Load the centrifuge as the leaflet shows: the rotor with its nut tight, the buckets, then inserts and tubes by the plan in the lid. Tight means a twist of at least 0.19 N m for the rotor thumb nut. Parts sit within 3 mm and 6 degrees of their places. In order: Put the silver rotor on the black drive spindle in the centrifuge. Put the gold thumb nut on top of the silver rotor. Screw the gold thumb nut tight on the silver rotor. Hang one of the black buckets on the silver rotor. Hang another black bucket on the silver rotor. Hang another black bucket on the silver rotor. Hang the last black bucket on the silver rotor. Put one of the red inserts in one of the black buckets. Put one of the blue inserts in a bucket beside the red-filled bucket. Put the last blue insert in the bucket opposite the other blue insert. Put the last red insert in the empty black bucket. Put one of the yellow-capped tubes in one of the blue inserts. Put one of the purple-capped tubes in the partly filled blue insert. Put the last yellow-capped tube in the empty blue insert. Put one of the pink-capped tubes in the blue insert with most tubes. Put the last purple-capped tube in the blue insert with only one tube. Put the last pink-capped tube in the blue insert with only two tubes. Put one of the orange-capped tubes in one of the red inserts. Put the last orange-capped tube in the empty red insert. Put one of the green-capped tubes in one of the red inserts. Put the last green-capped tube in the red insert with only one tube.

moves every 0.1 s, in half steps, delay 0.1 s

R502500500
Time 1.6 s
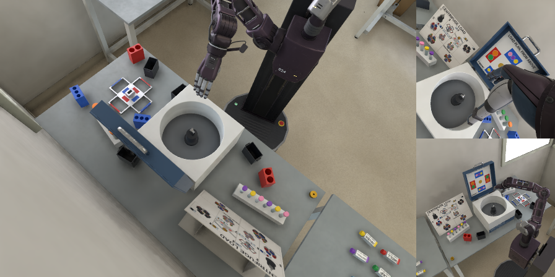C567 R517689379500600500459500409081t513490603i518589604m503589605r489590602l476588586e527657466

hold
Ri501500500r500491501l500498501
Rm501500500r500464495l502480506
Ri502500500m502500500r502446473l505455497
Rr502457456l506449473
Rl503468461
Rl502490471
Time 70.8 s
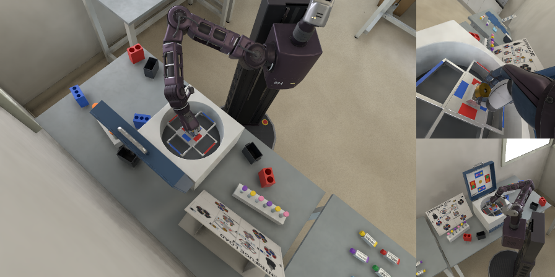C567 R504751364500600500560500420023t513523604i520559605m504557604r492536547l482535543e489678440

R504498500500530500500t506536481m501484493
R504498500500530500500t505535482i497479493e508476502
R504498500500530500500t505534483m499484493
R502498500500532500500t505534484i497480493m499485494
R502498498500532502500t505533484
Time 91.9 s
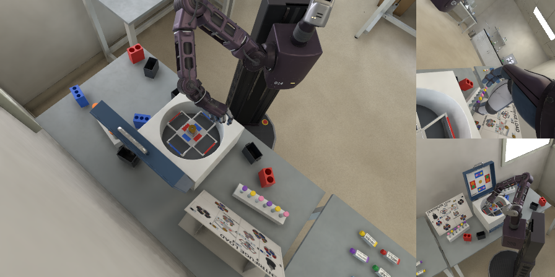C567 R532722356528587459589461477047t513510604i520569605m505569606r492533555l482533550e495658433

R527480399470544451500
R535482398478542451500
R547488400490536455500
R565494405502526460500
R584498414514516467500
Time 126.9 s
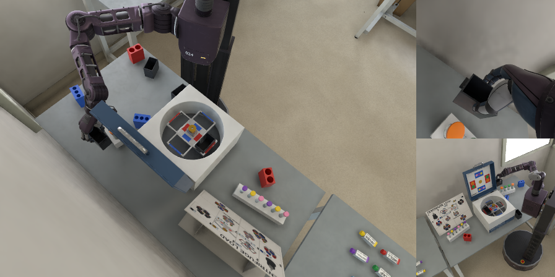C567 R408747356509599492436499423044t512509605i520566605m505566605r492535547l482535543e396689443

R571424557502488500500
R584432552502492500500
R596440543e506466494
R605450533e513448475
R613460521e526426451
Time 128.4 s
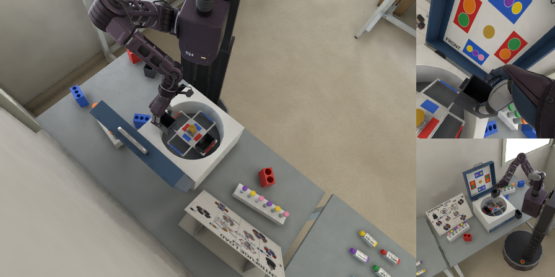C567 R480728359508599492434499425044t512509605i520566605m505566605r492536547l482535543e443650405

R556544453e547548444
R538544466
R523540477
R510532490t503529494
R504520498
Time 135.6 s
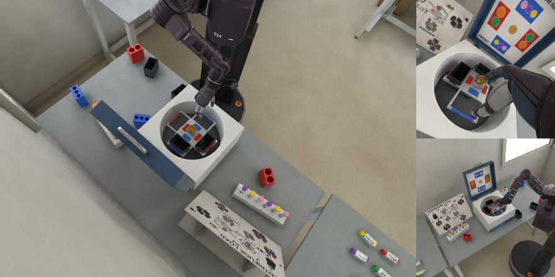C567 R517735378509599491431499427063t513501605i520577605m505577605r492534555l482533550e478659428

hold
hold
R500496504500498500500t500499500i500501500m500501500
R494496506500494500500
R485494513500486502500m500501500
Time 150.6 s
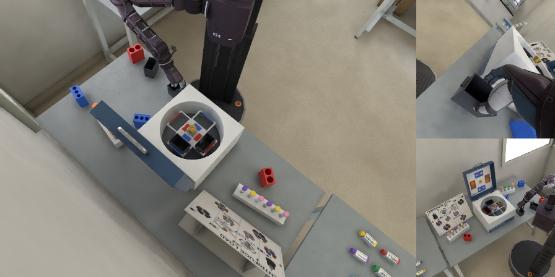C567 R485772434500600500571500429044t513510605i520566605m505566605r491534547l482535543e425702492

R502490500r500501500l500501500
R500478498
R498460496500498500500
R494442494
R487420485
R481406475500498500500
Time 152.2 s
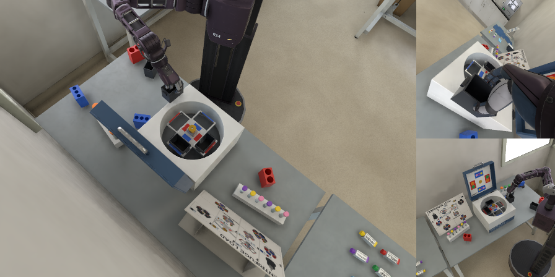C567 R484727396500600500573500432044t513510605i520566605m505566605r491535547l482535543e431682464

R532538407496496500500
R525550429498496500500
R516554455498496500500
R509550474498496502500e513520475
R504538490
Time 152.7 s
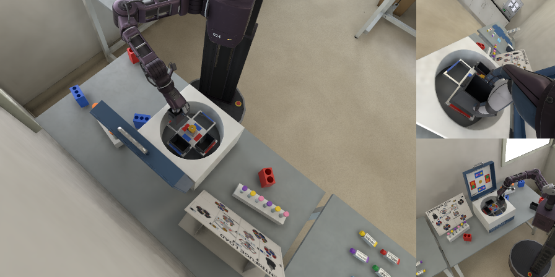C567 R490737378501600499575499434044t513510605i520566605m505566605r491535547l482535543e438687448

R502524496
R502512500
Rt503529493i498485497r500501499
hold
hold
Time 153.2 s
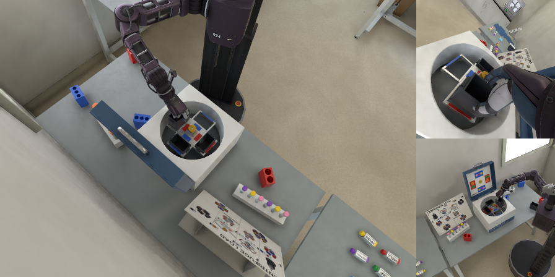C567 R490742376500600498576499435044t513510605i520566605m505566605r491536547l482535543e439688447

hold
hold
R502496502m501486497
hold
hold
R504496502
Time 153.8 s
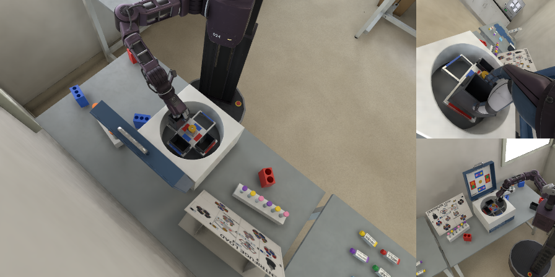C567 R490742377500600498576499435044t514510605i519566605m506566606r492536547l482536543e439688448

hold
hold
R502500504498498500500
R500502504496496502500
R500506504
R502508502t501528493m499486496
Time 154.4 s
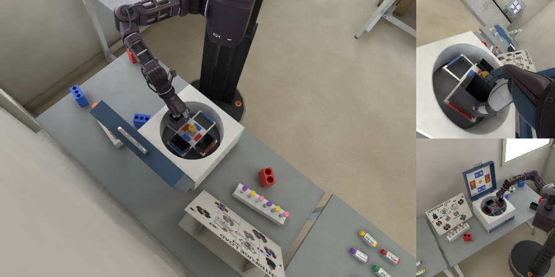C567 R490742377499600497577498436044t514510605i520566605m506566606r492536547l482536543e438689448

R502512500
R502516500
R502520502
R504526502
R504534502
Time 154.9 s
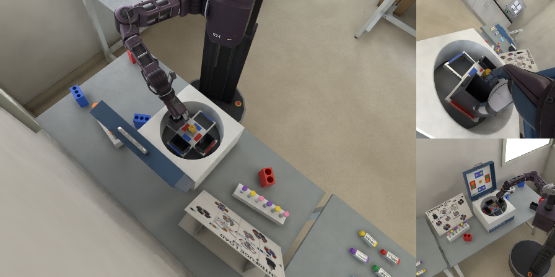C567 R490747377499600497577498436044t513510604i519566605m506566606r492536547l482536543e438691448

R502538500
R502538500
R502534500
R504526500
R502516500
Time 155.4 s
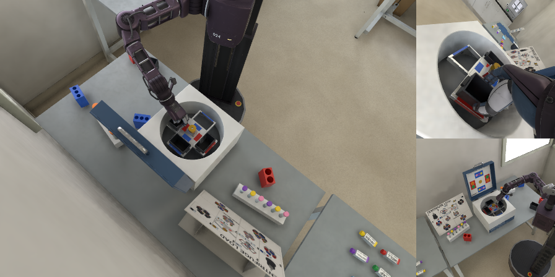C567 R490756377499600497577498436044t513510604i519566605m506566606r492536547l482536543e439696447

R502510502
R502506502
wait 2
Rt501522496i499488498m500490497
Rt500507500i500496500m500496500
R504496502t500499500i500501500m500501500
R504494502t500497500i500503500m500503500
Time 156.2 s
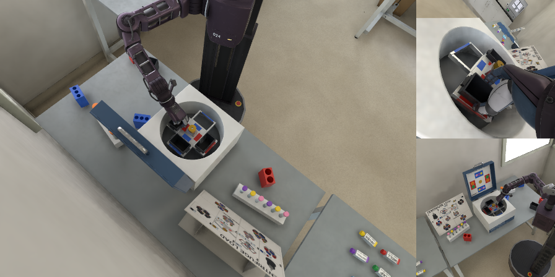C567 R490758377499600497577498436046t513508604i520567605m506567606r492536547l482536543e439697447

R502490502t500496500i500505500m500505500e498490500
R502482500t500485499i500517500m500516499r500499504l500499503e498488504
R502464502t500488500i500513500m500514500r500499503e498478504
R500448506500498500500t500493500m499509499r500498506l500499503e493472512
R495436520r500500503
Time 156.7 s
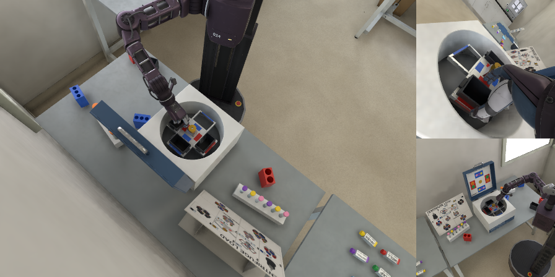C567 R490753377499600496577498436075t513495604i520582606m506582606r492535550l481535546e438693447

R490438536500496500500r500500503l501498503
R479448559502494500500t500501500r500500502
R470464579502490500500l501499502
R461484596502488500500r500500502l500500502
R457498606502488500500r500500501
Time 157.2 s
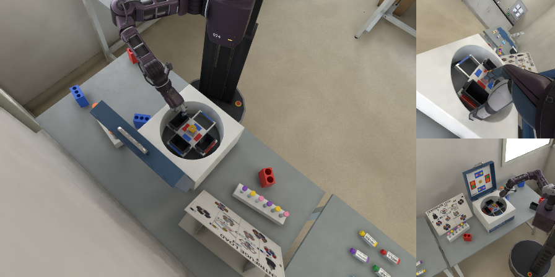C567 R485741389500600497580498440074t513496604i520582605m505583605r492534554l482533549e431689462

R455510610502486500500
R455520610502486500500e473516611
R455526608502486500500
R455530610504486500500
R455534608504486500500
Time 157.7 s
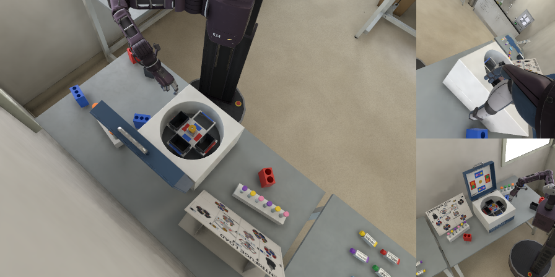C567 R473744415500600497586498449074t513496604i520582605m505583605r492534555l482533550e425694488

R453536606504486500500
R453540606504488500500
R455542604502488500500
R455546602502486500500
R455548600504486500500
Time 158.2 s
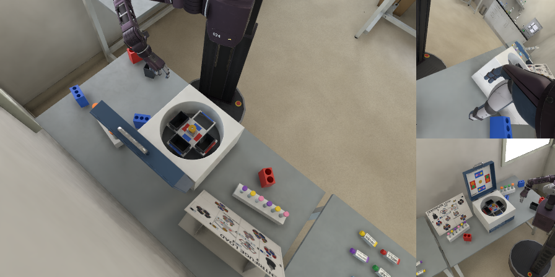C567 R462753441500600498591499459074t513496604i520582605m505583605r492534555l482533550e428698514

R455550598504488500500e532508578
R458554594502488502500e533508570
R464554580502490502500e528508553
R471554567502490502500
R478548549
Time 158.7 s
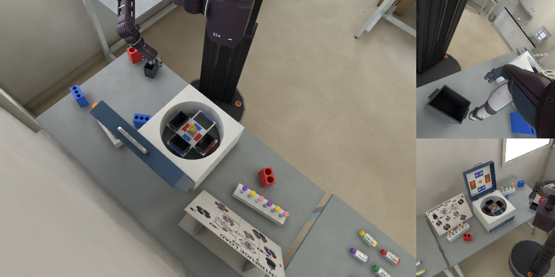C567 R452766463500600499595499468074t513496604i520582605m505583605r492534555l482533550e435699530

R484542533502496500500
R493532518
R498522508502498500500
R500510500
hold
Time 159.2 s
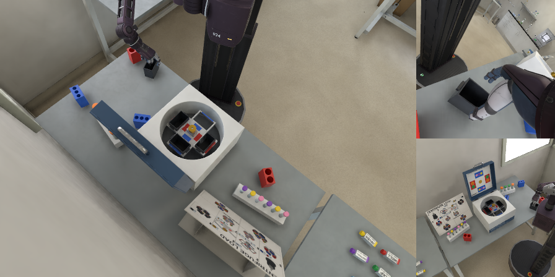C567 R449775470500600500596500471074t513496604i520582605m505583605r492534555l482533550e435699530

R502500498
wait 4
R500500496
hold
hold
hold
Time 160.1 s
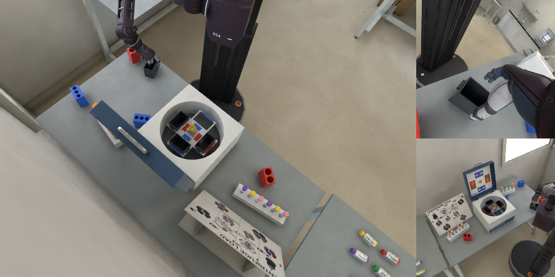C567 R448775469500600500596500471074t513496604i520582605m505583605r492534555l482533550e435699530

R504516498t500506500i500495500m500494500
R506532498500502502500
R504534500t500505500i500495500m500495500
R502522500t500505500i500495500m500495500
Rt500505500i500495500m500495500
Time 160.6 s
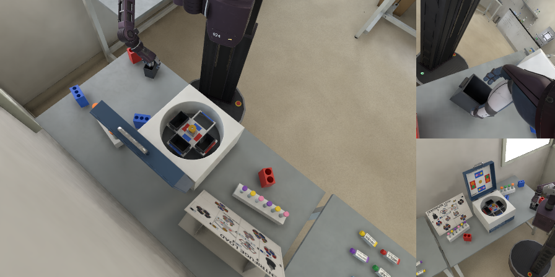C567 R449780469500600500595500470061t513502604i520576605m505576605r492534555l482533550e433700527

Rt500505500i500495500m500495500
R502500498t500505500i500495500m500495500
Rt500505500i500495500m500495500
Rt500505500i500495500m500495500
Rt500499500i500495500m500495500
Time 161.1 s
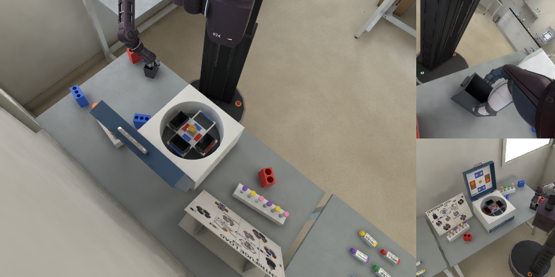C567 R449781469500600500595500470048t513508604i520568605m505568605r492534555l482533550e433700527

Rt500504500i500498500m500498500
Rt501516499i500494500m500494499r500500499l500500498
Rt502528495i499490498m500491497r500500498l501500498
Rt502529494i499488498m500488497
Rt502529493i499486497m500486496r500500498l501501498
Ri499485498r500500498
R502496500r500500498l500500498
R502490500r500500498l500500498
R502480498
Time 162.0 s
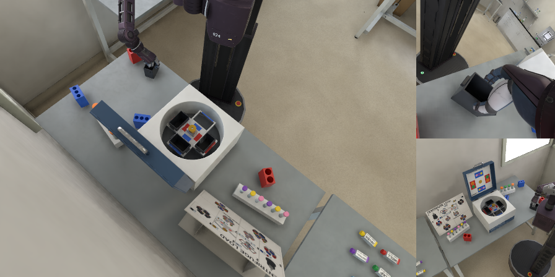C567 R449781469499600500595501470044t513511605i520568605m505568605r492534551l482533546e434699527

R502470498r500500498l500500498
R502466498
R502464500r500500498l500501498
R500472500
R500480498
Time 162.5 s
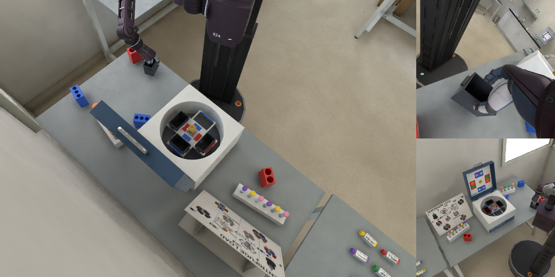C567 R449774469499600500595501470044t513511605i520568605m505568605r492534549l482534544e436699531

Rt501528494r500501499l500501499
R502496498
hold
hold
R502490498t502528493r499501499
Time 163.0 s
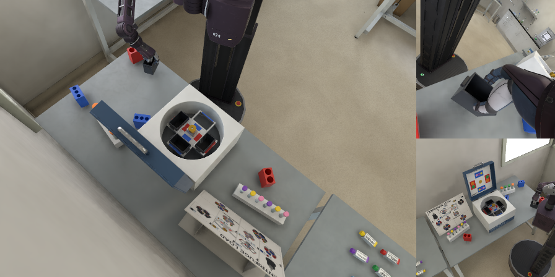C567 R449772469499600500595500470044t513511605i520567605m505568605r492535548l482535543e436699531

R504480496500502500500
R509462486500506500500e507504512
R513450475500510500500
R522436455500518500500
R531430441500528500500
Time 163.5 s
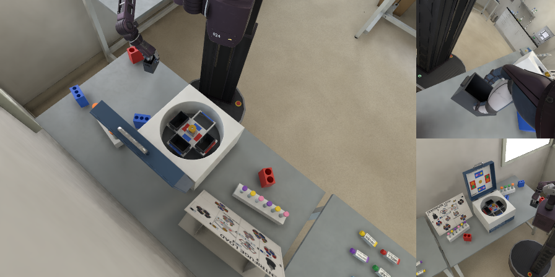C567 R450764466499600500594501465044t513511605i520567605m505568605r491536547l482535543e436699533

R538426426500534500500
R542428418500538498500
R546432414498540498500
R546436414498542498500
R548440414500542500500
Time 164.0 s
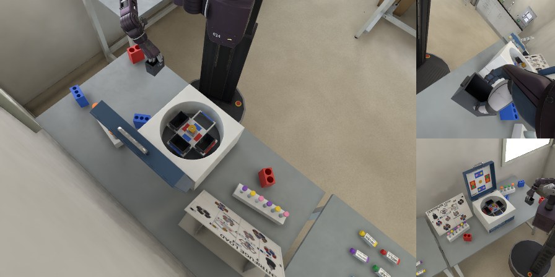C567 R460747448500600500579500439044t513511605i520567605m505568605r491536547l482535543e431698523

R548444414500542500500
R548450416500542500500
R548452418498542498500
R550458422498542498500
R550460426498542500500e491474399
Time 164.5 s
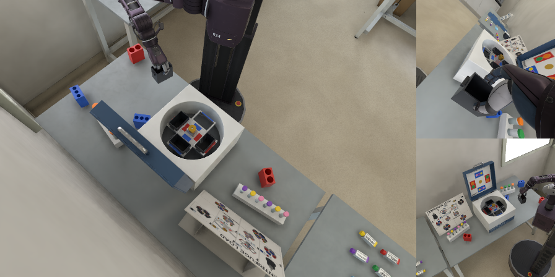C567 R471735428500600500554500416044t513511605i520567605m505568605r491536547l482535543e425695502

R551466428498542500500
R551470430498542500500
R551476432500544498500
R551478434500544500500
R553482438498542500500e531464391
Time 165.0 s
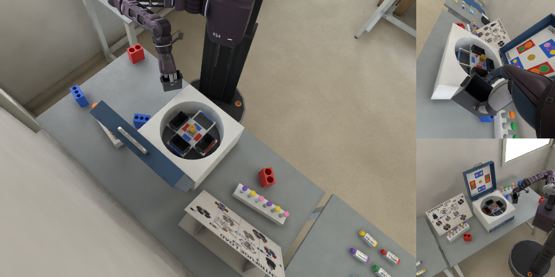C567 R483728410500600500521500402044t513511605i520567605m505568605r491536547l482535543e427688474

R555486441498542500500e541450396
R555492445498542500500e551442402
R555496447500542500500e563436405
R554500449500542500500e572436411
R556504451500542500500e582434418
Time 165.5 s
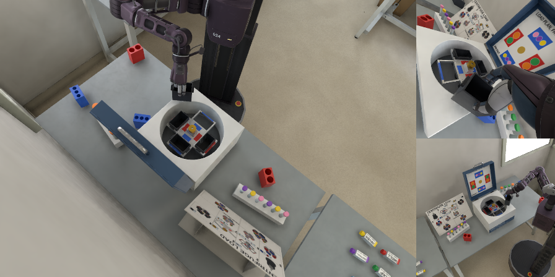C567 R495726396500600500487500401044t513511605i520567605m505568605r491536547l482535543e440674450

R556510453500542500500e592438424
R556514457498542500500e599444431
R556520459498540502500e603454437
R556526463498540502500e607464441
R550532466500536500500e600476451
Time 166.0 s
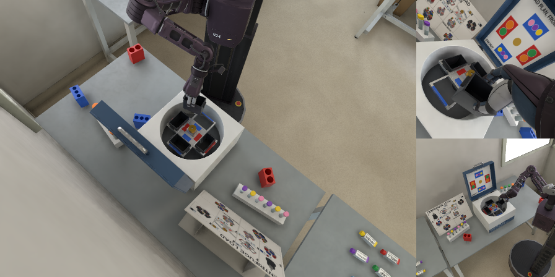C567 R508730385499600500453500412044t513511605i520567605m505568605r491536547l482535543e464662433

R543536472500532500500e590488458
R535536480500524500500e576496470
R527536487498518500500e561500477
R516530493e539504484
R508520498500504500500e518506491
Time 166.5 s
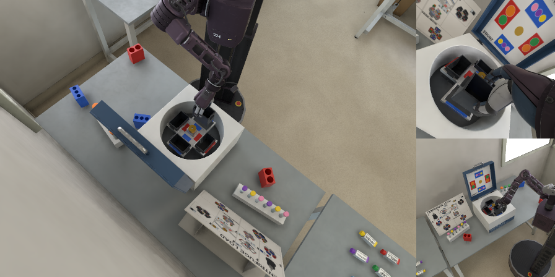C567 R517739379499600500435500424044t513511605i520567605m505568605r491536547l482535543e482661425

hold
R500502502
hold
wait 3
Rt503528494m499486497
R504498504
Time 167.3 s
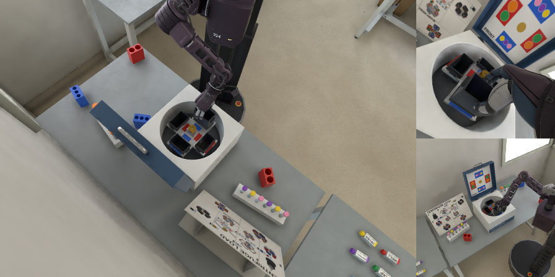C567 R517741379500600500434500425044t513511605i520567605m505568605r491536547l482535543e482662425

hold
hold
hold
hold
R500500500498498502500
R500502498498496502500
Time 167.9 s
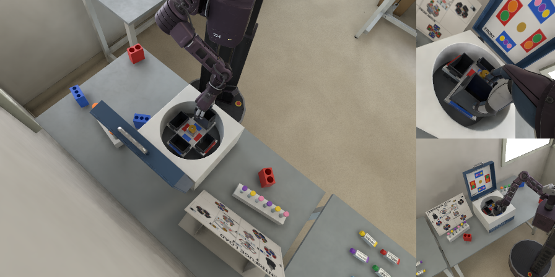C567 R517741379499600500434500425044t514510605i520567605m505567605r491536547l482535543e482662425

R500504500500496502500
R502508502
R502510502
R502512502
R502510500
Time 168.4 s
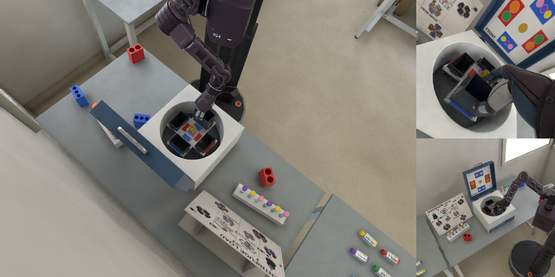C567 R517744379498600500436499423044t514510605i520567605m505567605r491536547l482535543e483663424

R502510502t501528493
R502510502
hold
hold
hold
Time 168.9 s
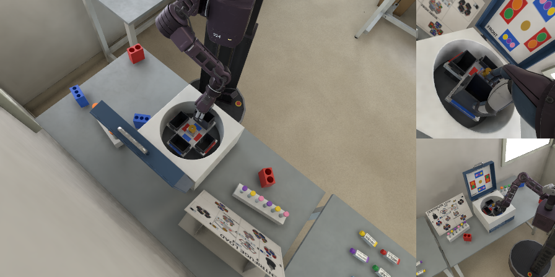C567 R517746379498600500436499423044t514511605i520567605m505567605r491536547l482535543e483664423

R502504500
R502512500
R502526502
R502534502
R504538502t500528493
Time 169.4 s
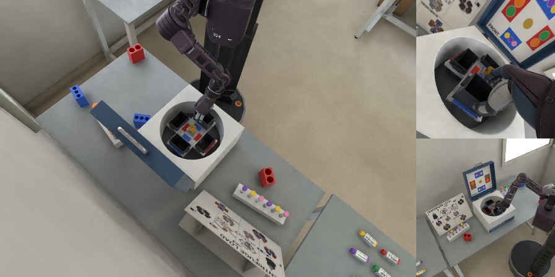C567 R517751379498600500436499423044t514511605i520567605m505567605r491536547l482535543e483668422

R502534502
R502526502e510512492
R502518502e508508494
R502510502
R502506502
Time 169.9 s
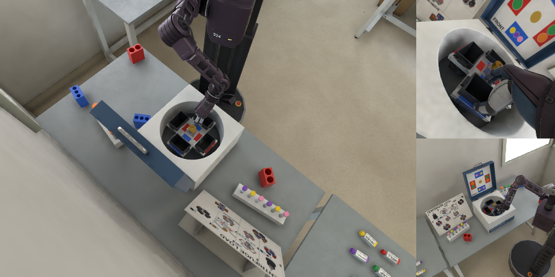C567 R517757379498600500436499423044t513511604i520568605m505568605r491536547l482535543e485671420

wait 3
Rt500514498i500492499m500493498
Rt500499500i500499500m500499500
R502496502t500498500i500502500m500502500
R502494502t500496500i500504500m500504500
R502490502t500490500i500510500m500510500r500500501l500500501
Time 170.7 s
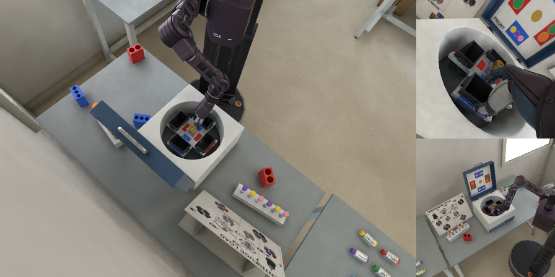C567 R517757379498600500436499423049t513508604i520569605m505569605r491536547l482535543e485671420

R502484502502500502500i500510500m500510500r501497503l501497503
R500468502502498502500t500495500i500505500m500505500r500498505l500499504
R494454506500496500500r500499503l501498503
R479448517500488500500t500501500r500500502l500500504
R463452530500480500500r500500502
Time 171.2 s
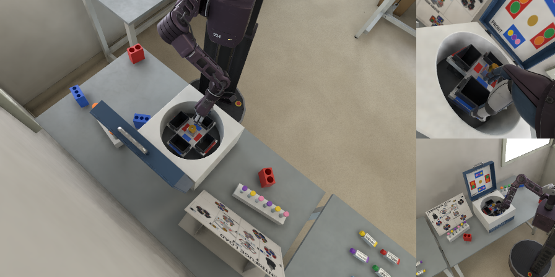C567 R516750379498600500437499422066t513500605i520578606m505578605r491534551l482533546e481666423

R444460543500470500500t500501500m501500500l500500503e425456553
R427468557500464500500r500500502e407460568
R417480568500460500500r500500502e380484582
R412490576502458498500e355524597
R410500580502460498500r500500502e342558617
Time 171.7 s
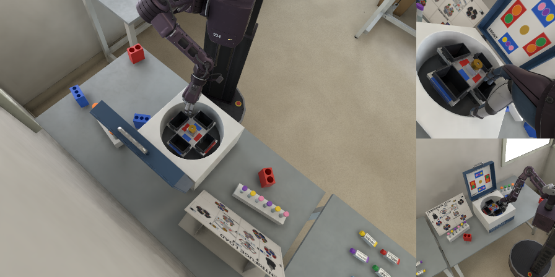C567 R500743392498600499461499408065t513501605i520578606m506578605r492534554l482533550e456661440

R410504582500462500500r500500501e351580637
R412508584500464500500e372592658
R416510586500464500500e395598679
R416516586502466500500e427604689
R418520586502468500500e457606696
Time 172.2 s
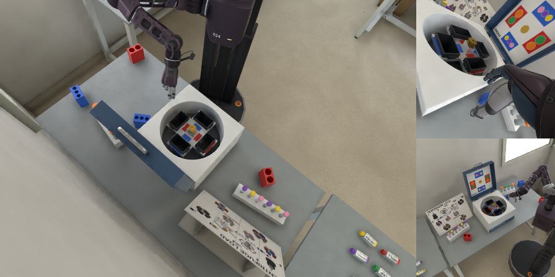C567 R478744412499600499492499400064t513501605i520578606m506578605r492534555l482533550e427683479

R420520590500472500500e491598698
R423522594500472500500
R427522595500474502500
R429524595500474502500
R429526595502474500500
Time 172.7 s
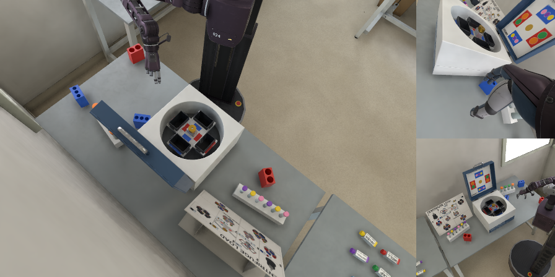C567 R459749434499600499516499401064t513501605i520578606m506578605r492534555l482533550e432703523

R433528597502474500500e571540611
R435530597502476500500e570534591
R437532599502476502500e568532577
R437532601502476502500
R439534603502474500500
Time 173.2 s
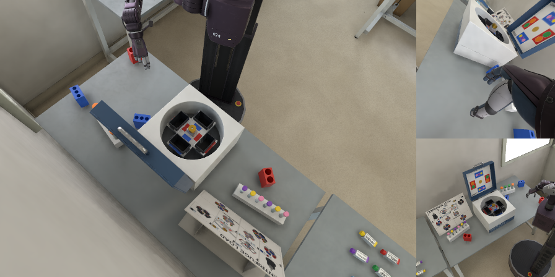C567 R443756458500600499535499407064t513501605i520578606m506578605r492534555l482533550e449711545

R445536602502476500500
R447538600504476500500e527490525
R454538588504476500500e509472514
R460538576502478500500e496458506
R471536559502484502500e492468500
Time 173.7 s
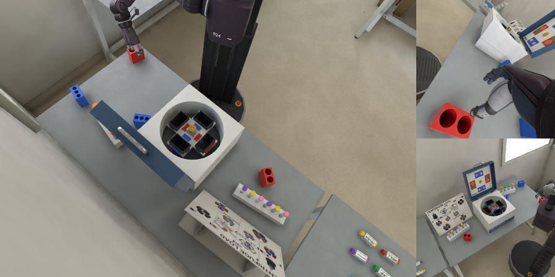C567 R430765482501600499553499415064t513501605i520578606m506578605r492534555l482533550e455708552

R480534543502488502500e494486498
R489526525502492502500
R495520512
R498510502
hold
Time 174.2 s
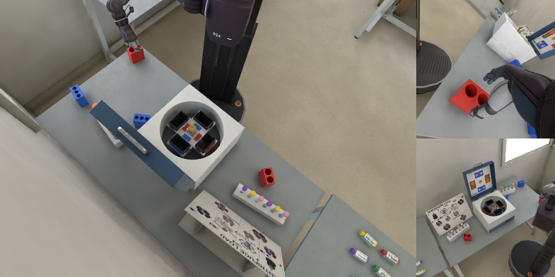C567 R426772490500600499559499419064t513501605i520578606m506578605r492534555l482533550e454706551

hold
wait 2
R502500496
R502500494
hold
hold
